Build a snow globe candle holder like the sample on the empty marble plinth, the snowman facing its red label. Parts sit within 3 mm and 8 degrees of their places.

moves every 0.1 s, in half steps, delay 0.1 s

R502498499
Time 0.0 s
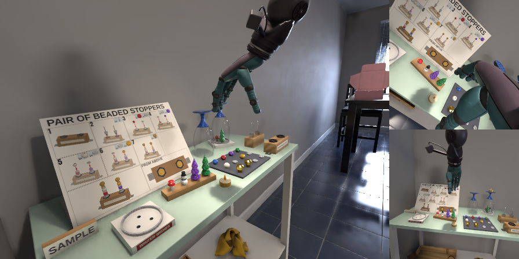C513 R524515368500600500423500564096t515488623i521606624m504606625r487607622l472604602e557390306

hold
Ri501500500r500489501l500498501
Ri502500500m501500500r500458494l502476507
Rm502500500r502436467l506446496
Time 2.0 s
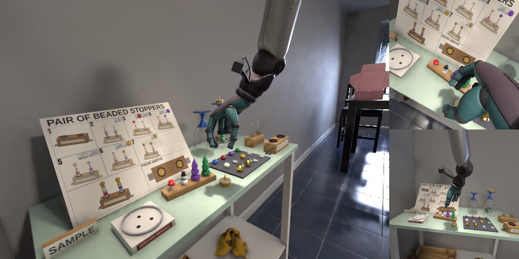C513 R515539370487594469424510564038t515520624i524573625m506573625r490540567l479539560e550409331

Rt501509498i500495499m500495498r500500497l500501498
Rt500503499i500498499m500498499r500500499l500501500
Rt500500501i500501500m501500500l500500501
Rt499497501m500502501r500500501
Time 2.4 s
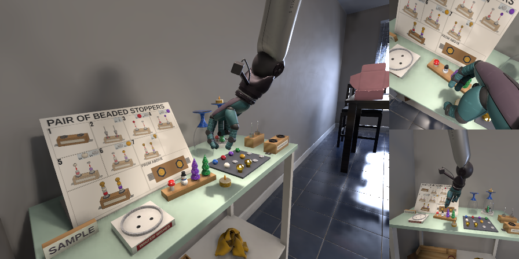C513 R515540370487594469424511564029t515525623i524569625m506570624r490540565l479540559e550410332

hold
R501498497
hold
R503498496
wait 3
R480500501504492500500
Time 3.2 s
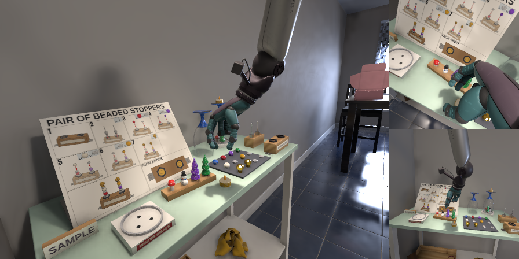C513 R515539370487594469424511565034t515522624i524571625m506572625r490540566l479539560e550410332

R460504504510484497500
R432510507516474497500
R416512510521468497500
R412512507524464499500
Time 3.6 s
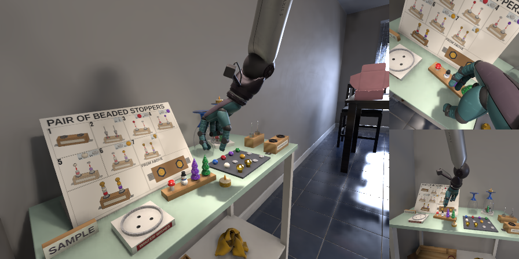C513 R508541371491596473418508557034t515522624i524571625m506572625r490540566l479539560e547411332

R418512509525464501500e462524505
R419512508526464503500
R416512510526462503500
R413512509525462501500
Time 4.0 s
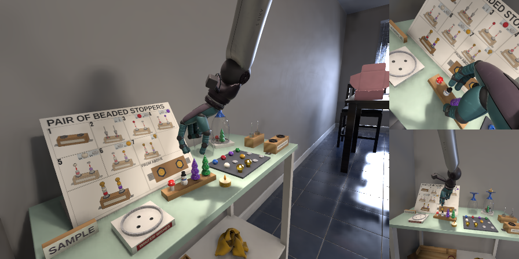C513 R494543373495599485408501540034t515522624i524572625m506572625r490540566l479539560e541415333

R415514508525464501500
R429510506521470501500
R449508505516478501500
R470504502510486502500
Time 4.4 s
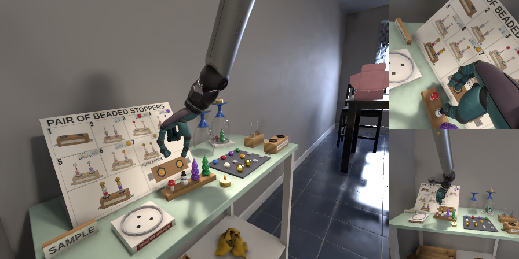C513 R481545376496600498402497521034t515522624i524572625m506572625r490540566l479539560e536420334

hold
hold
hold
hold
R501526497
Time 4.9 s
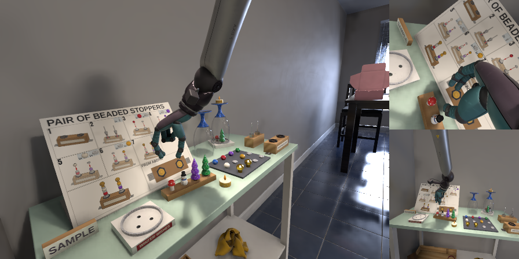C513 R478546376496600501401496516034t515522624i524572625m506572625r490540566l479539560e534422334

R500556496
R498586492
R496598493e493578539
R499592494e492574533
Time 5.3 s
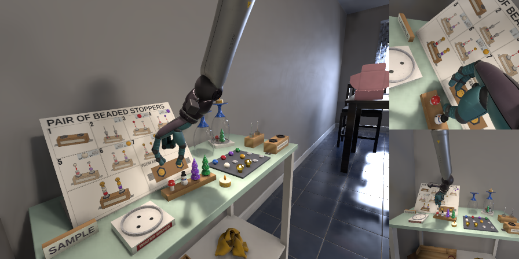C513 R477553376496600500401496516034t515522624i524572625m506572625r490540566l479539560e534427338

R500574496
R501546497
hold
hold
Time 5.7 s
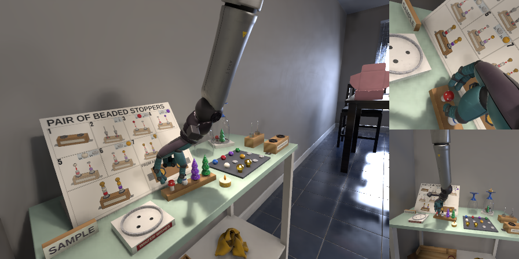C513 R477567375496600500401496516034t515522624i524572625m506572625r490540566l479539560e533438343

hold
hold
Rt500505500i500496500m500495500
hold
Rt500505500i500495500
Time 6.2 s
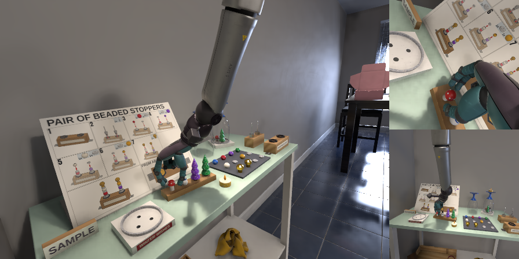C513 R477568375496600500401496516033t515523624i524571625m506571625r490540566l479539560e533439343

Rt500504500i500495500m500495500
Rt500504500i500495500m500495500
Rt500504500i500495500
Rt500504500i500495500m500495500
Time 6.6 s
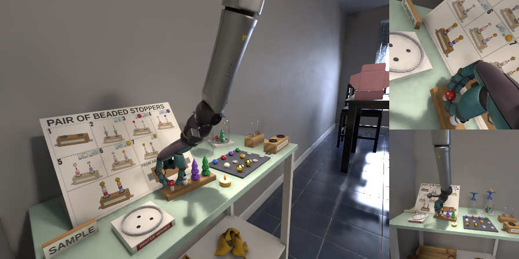C513 R477568375496600500401496516020t515529624i524564625m506564625r490540566l479539560e533439343

Rt500504500i500495500m500495500
Rt500499500i500500499
Rt501505499i500498499m500499499l500500499
Rt501510497i499497499m500498498r500500497l501500497
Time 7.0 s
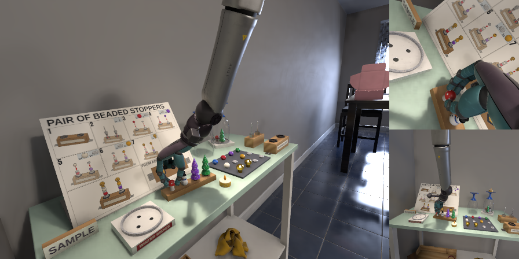C513 R477568375496600500401496516015t515531625i524561626m506560626r490540566l479539560e533439343

Rt501510497m500499498
R502490499t500507498r500500497
R502470499i499495499m500497499r500500497l500500497
R499452494500496500500t500505499
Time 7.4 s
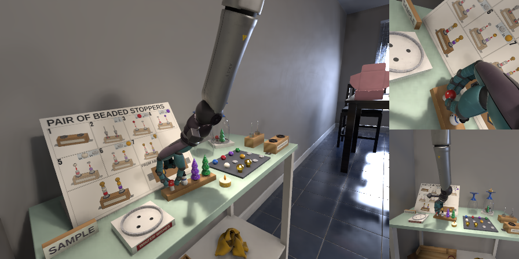C513 R477567375496600500401496516014t515532624i524562626m506562625r490540563l479539557e533438343

R495442480498490496500r500500497
R488450466496480495500r500501498l500501498
R482464453494470492500
R479478443490462489500
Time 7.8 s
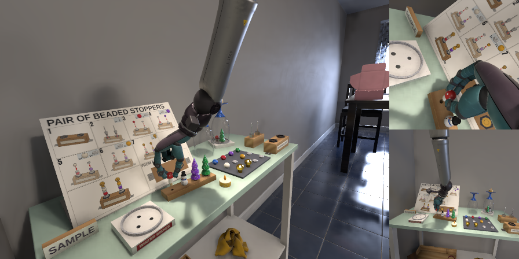C513 R476559373497600500401497511014t515531624i523561626m506561625r490540560l479539554e532432339

R476486438489458487500t501507498i500497499r500501499l500501499
R475488435489456487500
R475490432491456487500
R474490433491456487500
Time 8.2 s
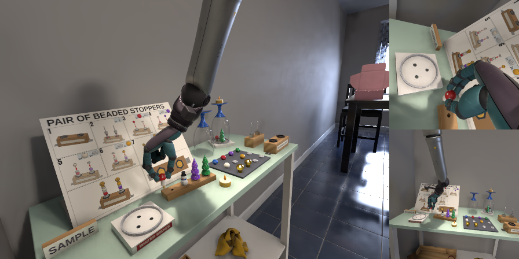C513 R472556363504600494401503489014t515532624i524561626m506561625r490542559l478541553e524430333

R475490432493456486500
R475492436493456486500i499496498r500501499e446512458
R479496443495456485500
R482508455496464487500
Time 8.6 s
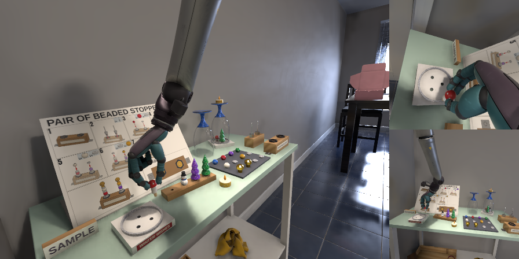C513 R468555352513599492407509464014t515532624i524561625m506561625r490542558l478541553e516431327

R488526466t501507498i499496499
R495532476498490496500
Rt501508498
Ri499495499r500500499l500500499
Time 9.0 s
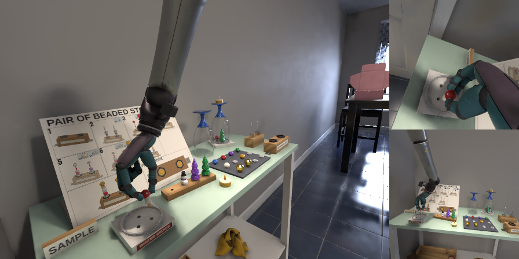C513 R466558345520598493415514449014t515532624i524561625m506561625r490543558l478541553e510435323

R501502497m500497499
hold
Rl501501499
R502502499498500501500r499501499
